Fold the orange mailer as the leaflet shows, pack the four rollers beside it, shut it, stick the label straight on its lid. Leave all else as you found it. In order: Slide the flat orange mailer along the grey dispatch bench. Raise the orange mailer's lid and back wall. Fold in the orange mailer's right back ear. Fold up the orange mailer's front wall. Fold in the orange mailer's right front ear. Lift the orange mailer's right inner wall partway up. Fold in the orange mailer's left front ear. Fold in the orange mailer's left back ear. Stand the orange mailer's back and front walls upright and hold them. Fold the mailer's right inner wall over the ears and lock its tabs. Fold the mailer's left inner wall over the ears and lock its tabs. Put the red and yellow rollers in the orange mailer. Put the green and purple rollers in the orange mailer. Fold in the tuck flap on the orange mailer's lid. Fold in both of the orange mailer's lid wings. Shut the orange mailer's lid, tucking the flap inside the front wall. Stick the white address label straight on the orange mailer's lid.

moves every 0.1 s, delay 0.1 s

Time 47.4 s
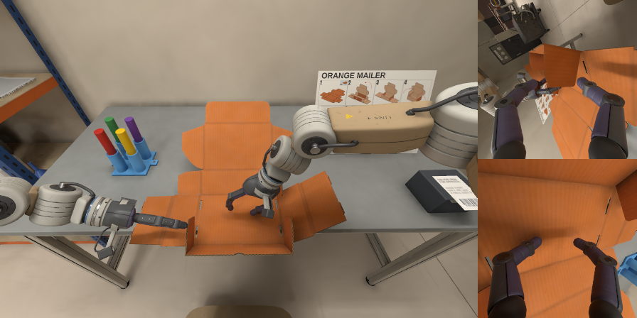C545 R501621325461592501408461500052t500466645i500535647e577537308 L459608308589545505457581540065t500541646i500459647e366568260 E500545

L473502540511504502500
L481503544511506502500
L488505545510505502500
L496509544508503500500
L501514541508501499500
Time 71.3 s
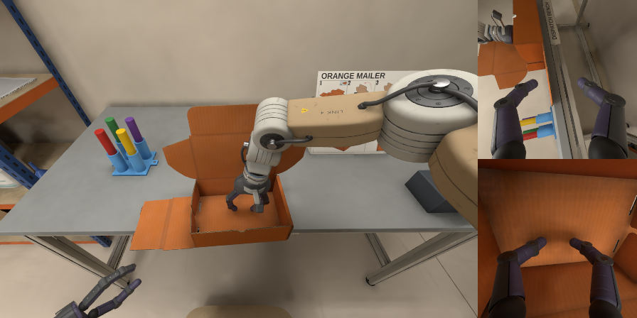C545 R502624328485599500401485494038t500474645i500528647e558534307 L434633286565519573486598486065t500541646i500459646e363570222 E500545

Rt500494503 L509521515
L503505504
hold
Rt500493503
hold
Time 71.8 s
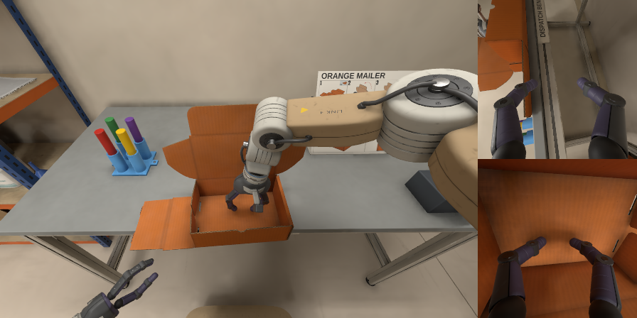C545 R502624328485599500401485494038t500473646i500528647e558533307 L438644292565518574489598487065t500541646i500459646e370582222 E500545

Rt500493503
R501508498499500504500 L503499512
R501507499499500506500t500492503 L507500528
R502507499499499507500e516507502 L507495528501499500500
R502507498500499508500e519506502 L504486518
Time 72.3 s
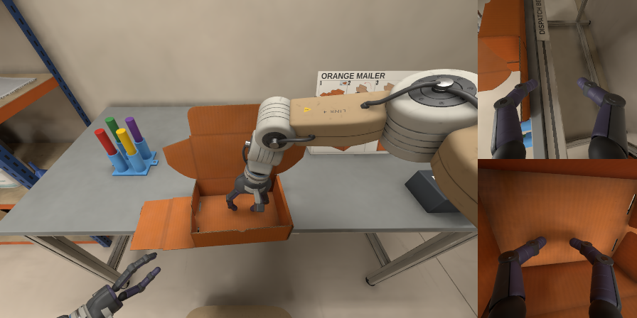C545 R502623329483598499402483494038t500473646i500528647e560534308 L440644298565518574488598487065t500541646i500459646e371584225 E500545

R502507498500500508500t500491502 L502477507
R501507499499500508500 L502471502499500501500
L504468500498500502500
R501508498500500504500t500491502 L508468500497500502500i500498500
Rt500490502 L511468501497501503500
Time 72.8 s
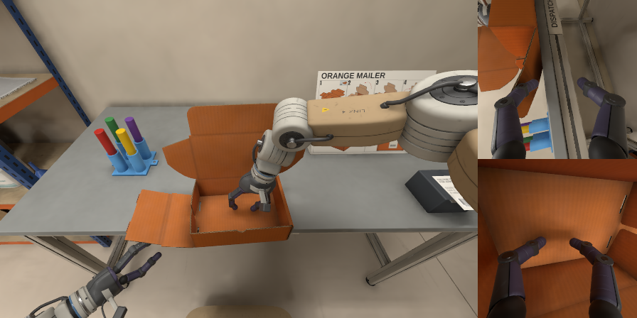C545 R502623328474597499404474494038t500473646i500528647e566534308 L441633303564520574487598485064t500541646i500461646e366577227 E500545

L514470502496503504500
Rt500490503 L512471504495508505500i500497500
Rt500490503 L508474506496514504500
L506477509497517504500i500496500
Rt500489503 L506479511498518503500i500496501
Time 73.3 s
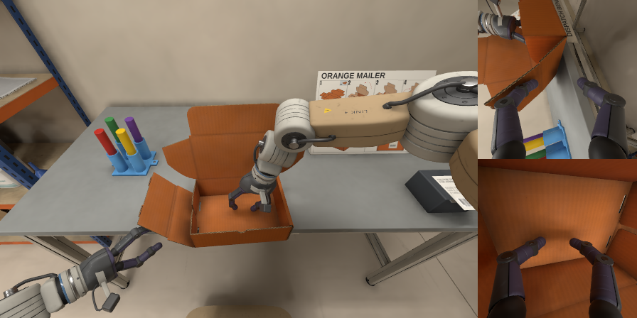C545 R502623328473596499404473494039t500473645i500528647e567534308 L447617304570530565478595480065t500541646i500460646e359564234 E500545

L506480513498519503500
L507480514498519503500
L510480516498519504500
L512479517497519505500i500498500
Rt500490503 L515481518497517507500
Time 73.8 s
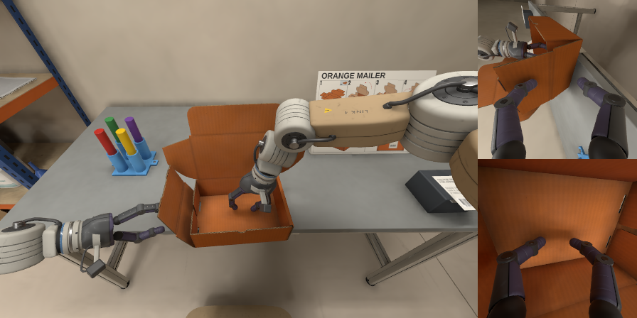C545 R502623328473596499404473494039t500473645i500528647e568534308 L451607311585537536466593486067t500541646i500458647e359560244 E500545

L518482518497516509500i500499500
L523484517497514511500
L527487514497511514500
L526491510498507517500i500500499
L522496506498504519500
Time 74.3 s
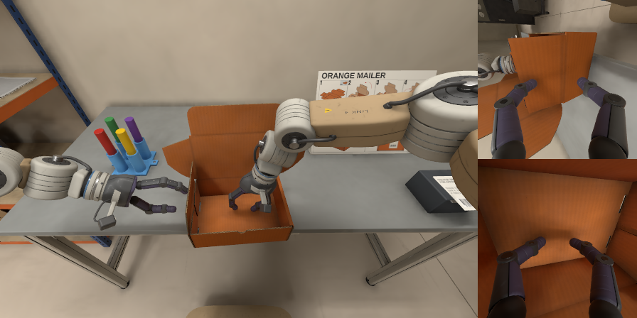C545 R502623328473596499404473494039t500473645i500528647e568534308 L461599319584554510447584493067t500541646i500458647e370566269 E500545

L519500503498503519500e528480543
L516503501499502519500e526472538
L513506500499501520500e527470534
L511509500499501520500e530470531
L508511500499500519500i500499501e531470527
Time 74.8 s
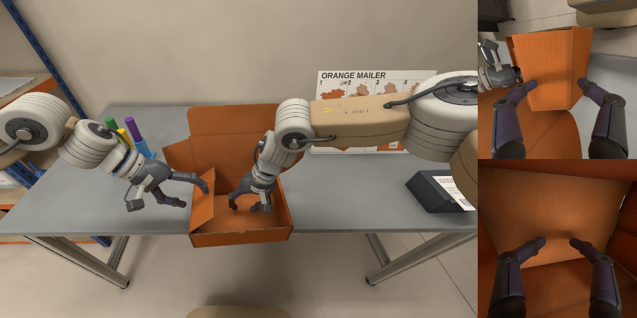C545 R502623328473596499404473494039t500473645i500528647e567534308 L469601321560580505421560494067t500541646i500458646e384554290 E500545

L504511499498500519500e531468523
Rt500490504 L502510499498500519500i500502501e535468521
L501510499499500520500e540470519
L501512499499500520500i500505500e543472516
Rt500489503 L500513499499500519500i500505500e543473512
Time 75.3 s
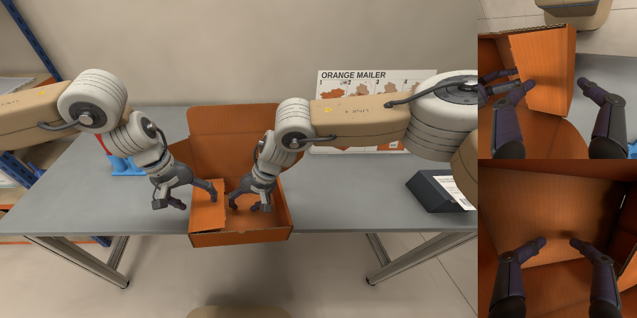C545 R502622328473596499404473494038t500474646i500528647e567534308 L470607322529596502405529493070t500541646i500455647e401538302 E500545

L500508499500500513500i500505500e533483506
L500502499500500505500i500505500e514495502
Rt500488502
Li500505500
hold
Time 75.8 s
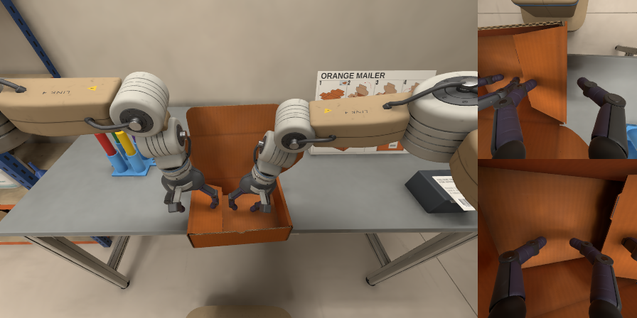C545 R502623328473596499404473494038t500474646i500528647e567534308 L470612322510599501401510493067t500541646i500457647e414531306 E500545

hold
L501502499500500502500t500495500i500506500
L502505499500500503500i500505500e512496501
L503506500500500503500t500495500i500499500e513494501
L502505500500500503500t500495500e511495501
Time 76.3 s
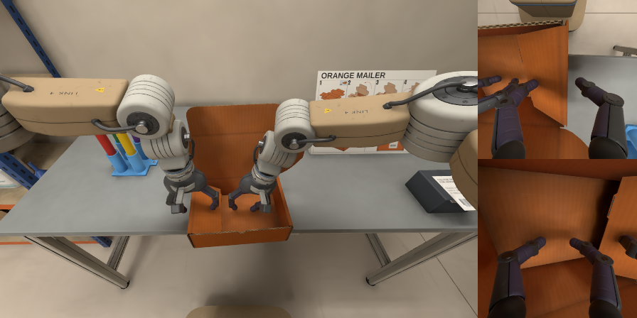C545 R502623328473596499404473494038t500473646i500528647e567534308 L470613322508600501401508493060t500537646i500461646e416530306 E500545

L501506499500500503500t500495500e510497501
L500506499500500503500t500495500e509498501
L498506499t500495500e507500500
L496507499500500502500t500495500e505499500
L496507499500500503500t500495500e505499501
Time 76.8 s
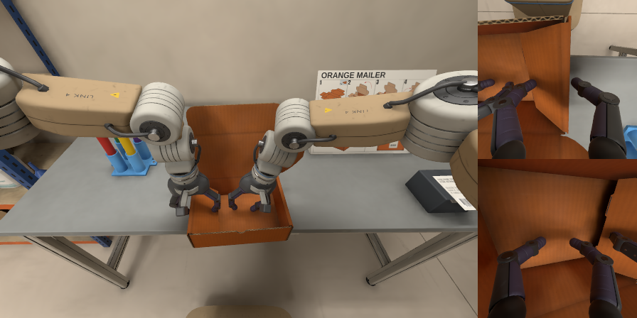C545 R502623328473596499404473494038t500473645i500528647e567534308 L470616322504600500400504493056t500530646i500457646e420528306 E500545

L496507499500500503500t500495500e505499501
L496507499t500495500e505499500
L497507499500500502500t500495500e506499500
L498507499t500495500
L498506499t500495500
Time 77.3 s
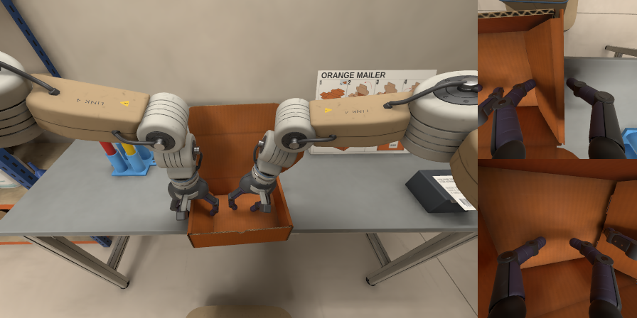C545 R502623328473596499404473494038t500473645i500528647e567534308 L468620322500600500400500493050t500522646i500456646e423526306 E500545

L499504499t500495500i500501500
Lt500495500
Lt500495500
Lt500495500i500501500
Lt500495500
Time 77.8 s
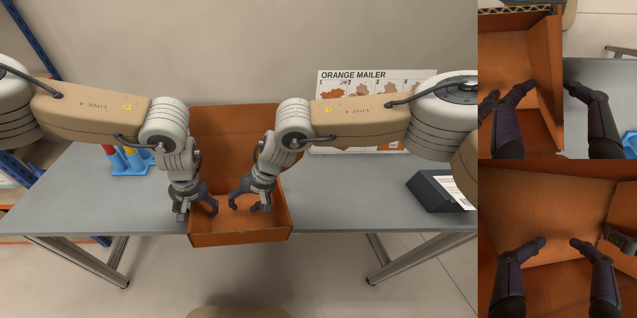C545 R502623328473596499404473494038t500473645i500528647e567534308 L468622321500600500400500493042t500515646i500456646e423528306 E500545

Lt500495500
Lt500496498i500509500
Lt500486493i500527496
Lt500476485i500543488
Lt500474484i500542486
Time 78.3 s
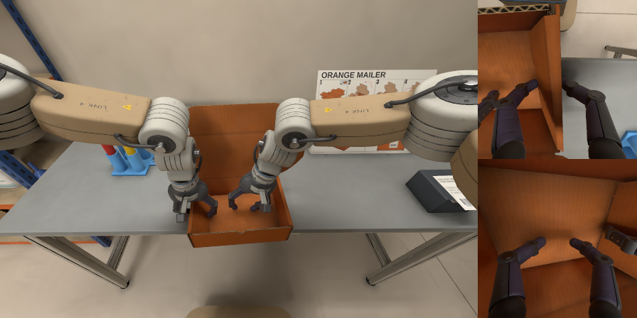C545 R502623328473596499404473494038t500473645i500528647e567534308 L467622321499600500400499493026t500509645i500467646e423528306 E500545

Lt500471483i500535487
Lt500470482
Lt500471483i500529489
Lt500472484i500524490
Lt500471483i500523490
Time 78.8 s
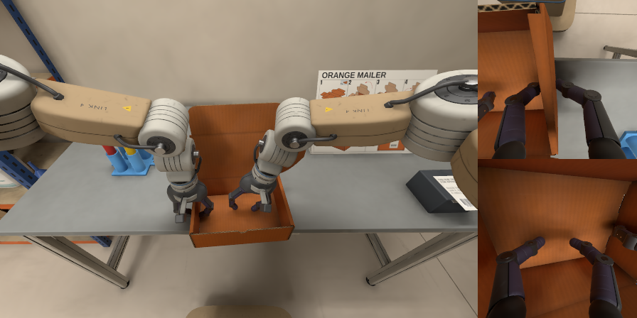C545 R502622328473596499404473494040t500471646i500528647e568534307 L467622321499600500400499492003t500502643i500483643e423528306 E500545

Rt500491503
Lt500474483
Rt500492503
Lt500480488i500519492
Lt500493497i500507498
R500508498t500492502 Lt500501500i500499500
Rt500493502 Lt500503499i500497500
Lt500503499i500494500
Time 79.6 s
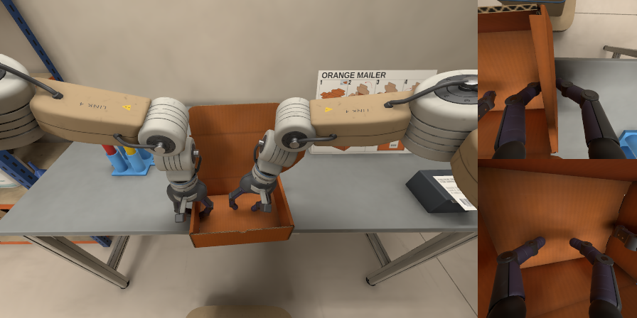C545 R502622328473596499404473494040t500472646i500528647e567534308 L467622321499600500400499492006t500504646i500482644e423528306 E500545

Lt500520499i500488502
Lt500522499i500491502
Rt500492503 Lt500520499i500497502
L500497499t500506500i500503501
Rt500492503 L501487499t500498501
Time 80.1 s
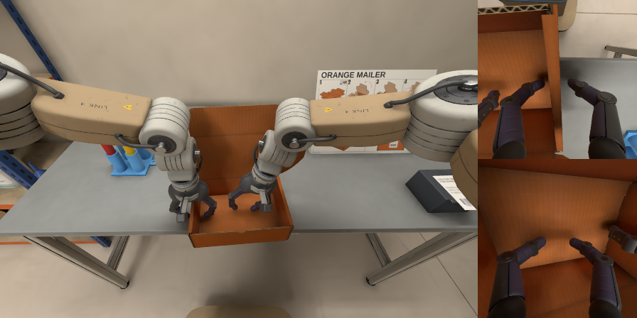C545 R502623328473596499404473494039t500473645i500528647e567534308 L468622321499600500400499493040t500528645i500471646e423528306 E500545

L502474499500500498500
L500464499500500492500
L498459500501500486500
L497464499501500480500
L498472499501501475500
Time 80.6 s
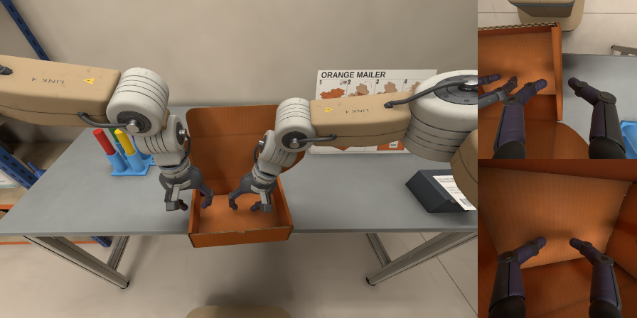C545 R502623328473596499404473494038t500473645i500528647e567534308 L468608321511599501401511493034t500526646i500475646e413521303 E500545

L501481499501501473500
L504487500501500472500e447523477
L510493500501500472500
L514498500502500474500
L510505501502500481500
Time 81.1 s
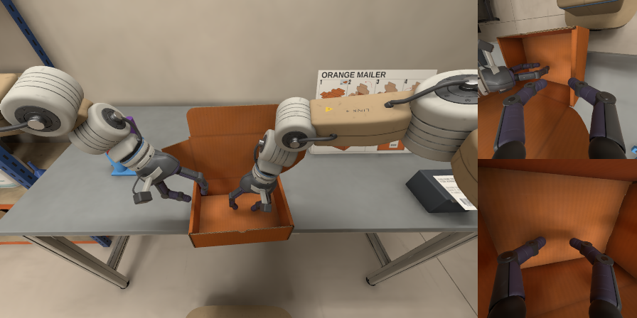C545 R502622328473596499404473494039t500473646i500528647e567534308 L472597321556583504418557494034t500526646i500475646e385529293 E500545

L504511500501500489500
Rt500492503 L502514499
L501515499
L500513499
L500512499t500506502
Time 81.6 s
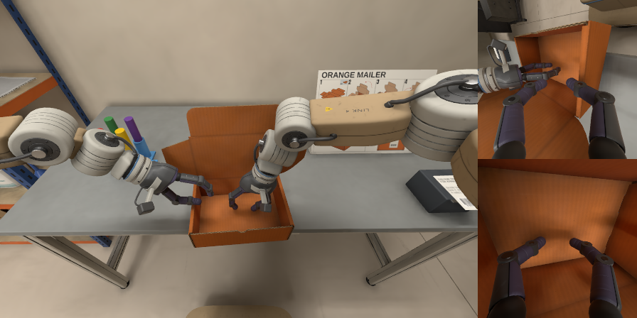C545 R502622328473596499404473494039t500472646i500528647e567534308 L475602322571570505430571496029t500520644i500475646e379540289 E500545

L501510499t500510503
Lt500514504
L501507498499500499500t500518505
Lt500520505
Lt500522505
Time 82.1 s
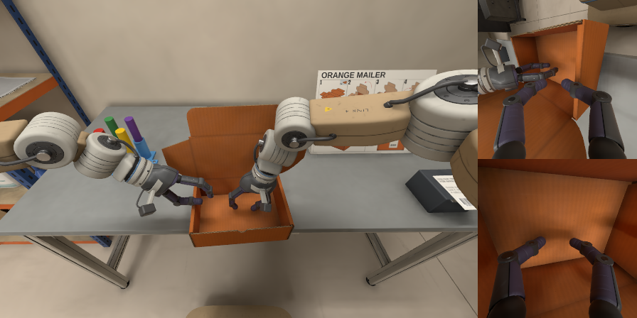C545 R502622328473596499404473494039t500473646i500528647e567534308 L474603323571570506430572496023t500514642i500475646e379541289 E500545

L501505498t500529505i500495500
L498496498501500499500t500534504i500494500
R500508500 L495487497502500498500t500535503
R502508509t500492502 L492481497503500498500t500531501
R504508519 L491478498505501499500t500524500
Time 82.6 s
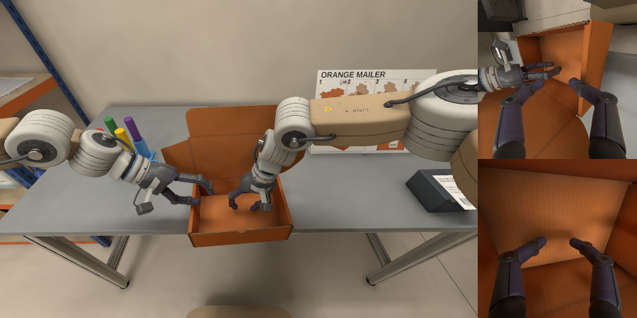C545 R502622328473596499404473494038t500474646i500528647e567534308 L474600322572569507431573497044t500531646i500470646e377540288 E500545

R507507524t500488503 L492479502513503501500e491487491
R509504524t500486503 L495481506523505504500t500493500
R511493514500499500500t500485503 L496483508527505505500t500481500
R512479503501499499500t500485503 L496483509528505505500t500480500
R513466495504496504500 L495483508529505505500
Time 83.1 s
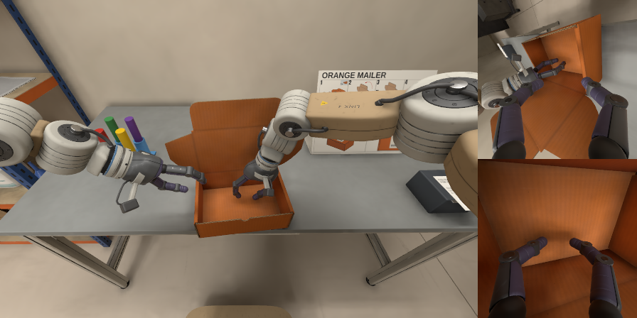C545 R506622338473596498404473493041t500470647i500528647e565534307 L470590325571566523430567523059t500544647i500469646e373535281 E500545

R516457490506492510500t500505499 L494483506529505505500
R519451486508488516500t500508498e561481488 L495484507528504505500t500498500
R520450485511486518500t500508498e564485481 L495485508528504505500
R519460490518488514500t500504499e555490478 L494485509528505505500
R516472496524492509500 L494485509528505504500
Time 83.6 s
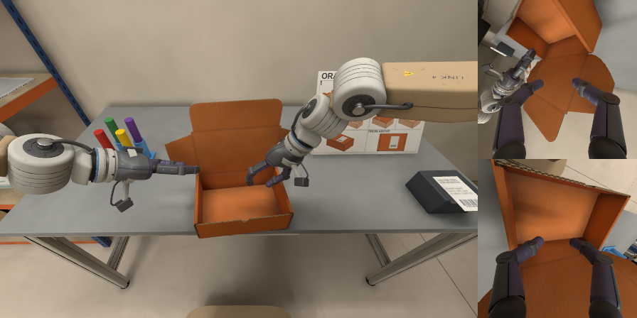C545 R513599333454589505414457473041t500470646i500528647e592524302 L467581330568553550428537559047t500532646i500469646e367537275 E500545

R515477499528494506500 L493485509528505504500
R516479500529494506500 L493486509527504504500
R516479500528494506500 L496491505517502503500
R516480500528495506500
R516481501529495506500 L501499500
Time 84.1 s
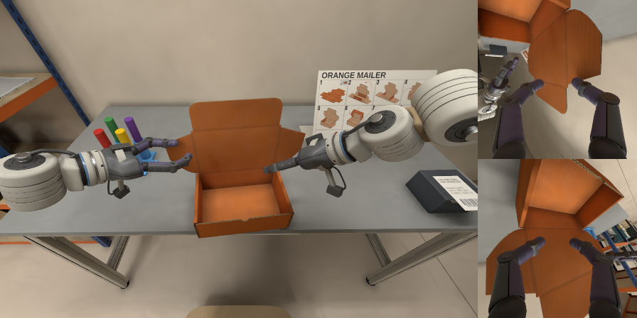C545 R522586334441570540424469443040t500472646i500528647e615525289 L463574336570532564432500573046t500532646i500469646e363543267 E500545

R515481501529494506500
R515482501528494506500
R515483501526495505500e521525469
R510489501517498503500
R503496500507499502500
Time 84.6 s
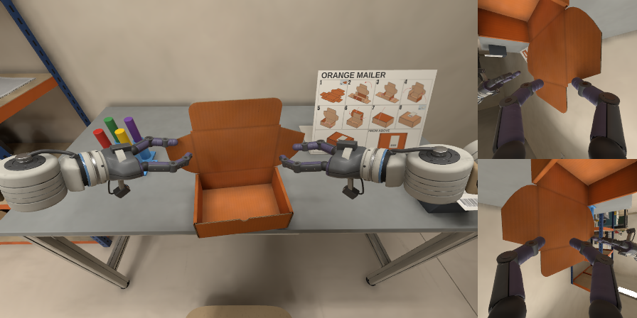C545 R529575336430536562433497426040t500472646i500528647e631539272 L463574336570532564432500573046t500532646i500469646e363544267 E500545

R499499500
hold
R500499499
hold
L500499498
L500499498
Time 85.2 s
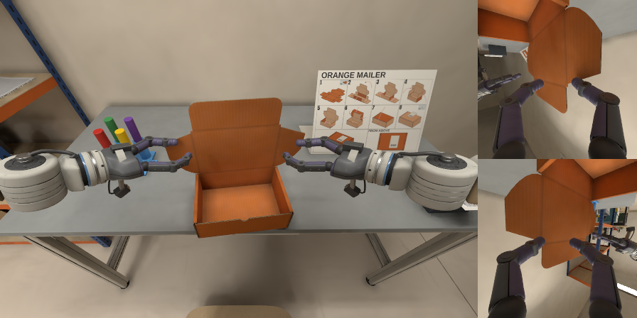C545 R530574336429531563434501425040t500472646i500528647e632541270 L463574336570532565432500573046t500532646i500469646e363544268 E500545

hold
hold
B499503499
B495509496
B488518491
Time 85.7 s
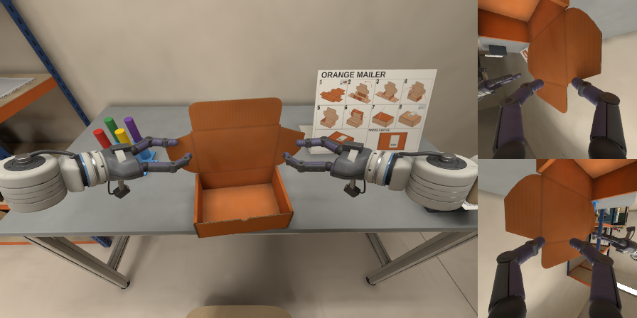C545 R530574336429531563434500425040t500472646i500528647e632541270 L463574336569532565432500573046t500532646i500469646e363544267 E500545

B482527486
B477535482
L498499498 B474541480
B471546477
B469549475
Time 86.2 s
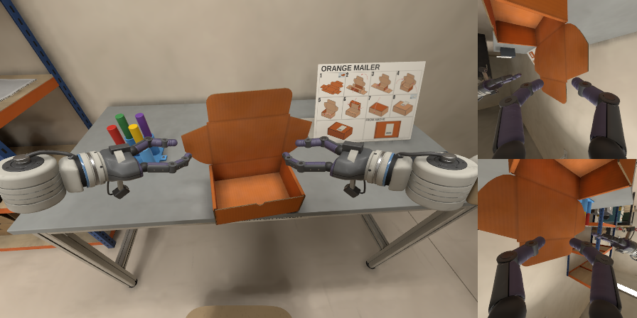C545 R530574336429531563434500425040t500472646i500528647e633541273 L463574335570532565432500573046t500532646i500469646e364544267 E500545

B468549476
B469548477
B472544478
B475539481
B480531485
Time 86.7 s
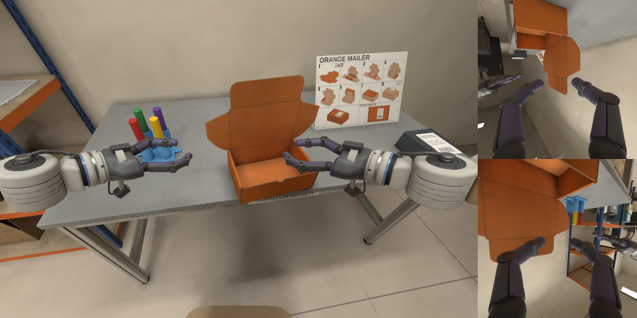C545 R530574336429531563434501425040t500472646i500528647e634541273 L463574336570531564432500573046t500532646i500469646e365544268 E500545

B485523488
B491513493
B498507498
B504509500
B508520500
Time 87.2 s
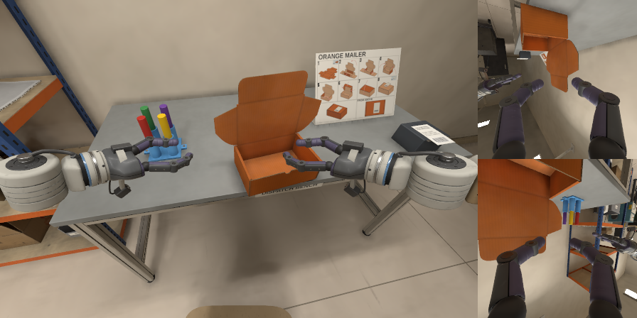C545 R530574337429531563434500425040t500472646i500528647e632541271 L463574336570532564432500573046t500532646i500469646e363544268 E500545

B512531500
B516542500
B519549501
B521556500
B521557500
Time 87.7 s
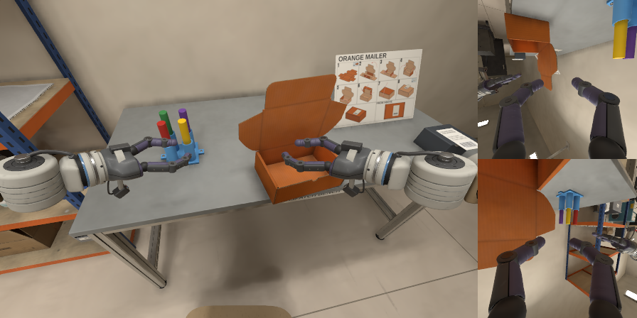C545 R530574336429531563434500425040t500472646i500528647e634541270 L463574336570532565432500573046t500532646i500469646e366544266 E500545

B522559500
B521557500
B519550500
B516543501
B512532501
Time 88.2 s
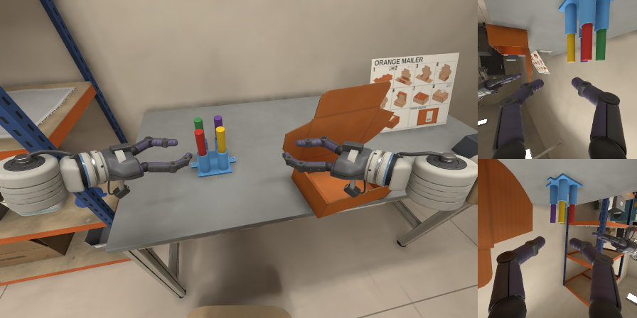C545 R530574336429531563434501425040t500472646i500528647e635541269 L463574336570531564432500573046t500532646i500469646e366544266 E500545

B508521500
B504510500
hold
hold
hold
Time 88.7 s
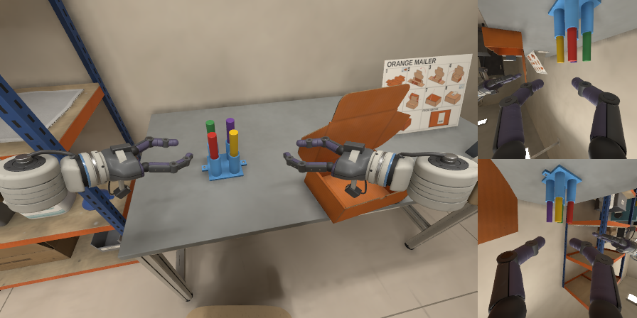C545 R531574336429531563434500425040t500472646i500528647e632541270 L464574335570532564432500573046t500532646i500469646e363544268 E500545

hold
R479505508503504503500t500497500i500503500 L501516513502504496500
R460511517506508506500 L502532527505507493500
R457517521506509506500 L500539533507508492500
R464521519506509506500 L500538531507508492500
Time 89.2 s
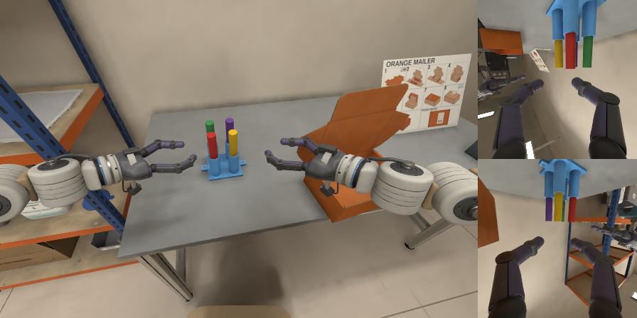C545 R519577342432524569429500430044t500469646i500530647e625547280 L464583344576524561437501578046t500532646i500469646e365549270 E500545

R470527518506506506500e459547521 L502538530507508491500
R475532519506503505500 L502536528506507492500
R480538521505501504500 L501522517504504495500
R485540520505501504500 L501507505
R492526511
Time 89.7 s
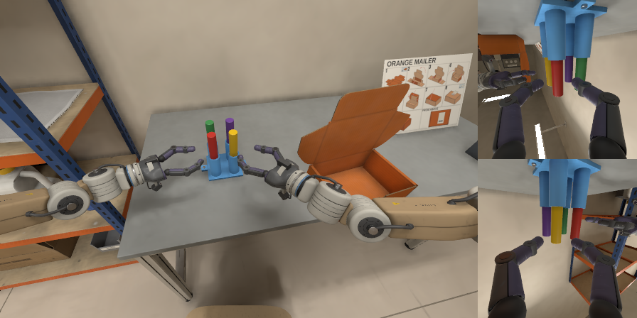C545 R505594353435512575424500435046t500469646i500531647e605569290 L465599357585508552448500585046t500532646i500469646e376565278 E500545

R498508502
hold
hold
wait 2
R493503510501499501500 L511502505
R485506519502499502500 L522505511501499500500
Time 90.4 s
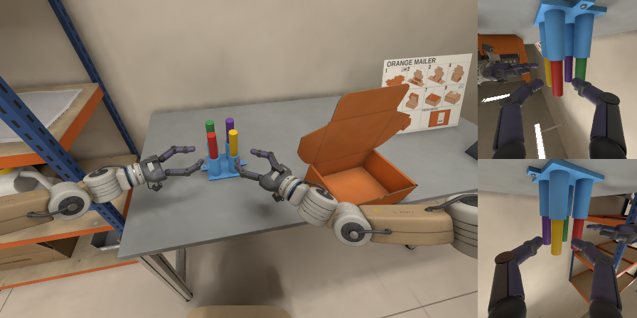C545 R504599355436509576424500435046t500469646i500531647e600574290 L465599357585508553447500585046t500532646i500469646e376565278 E500545

R484504519 L522504513
R486500516e481498510 L518501510
R489498512 L514498507
R492498508 L511498505
R496498504 L507498503e508500506
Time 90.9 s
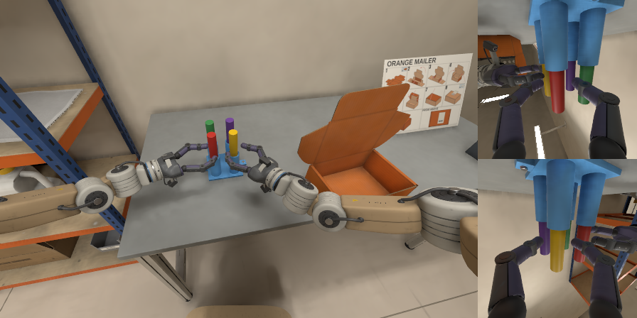C545 R496601365435507576424500435046t500469646i500531647e590575294 L475601362584508553447500585046t500532646i500469646e385569284 E500545

Le505499504
hold
hold
Rt500505500i500495500 L500499499500500499500t500494500i500505500
hold
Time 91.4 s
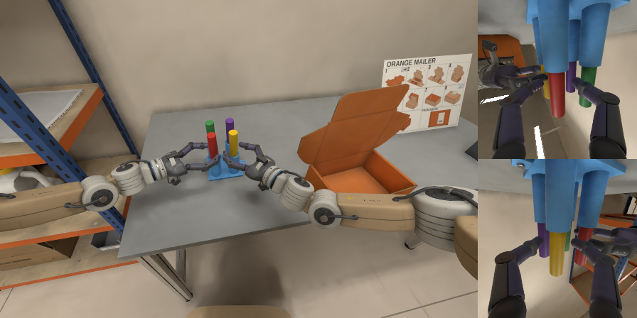C545 R495601366435507576424500435045t500469646i500531647e589575294 L476601364584508553446500584046t500532646i500469646e386569286 E500545

Rt500505500i500495500 Lt500494499
Rt500505500i500495500 Lt500494499i500504500
Rt500505500i500495500 L501498498t500495500i500504500
Rt500505500i500495500 Lt500496500i500504500
Rt500505500i500495500 Lt500496500i500504500
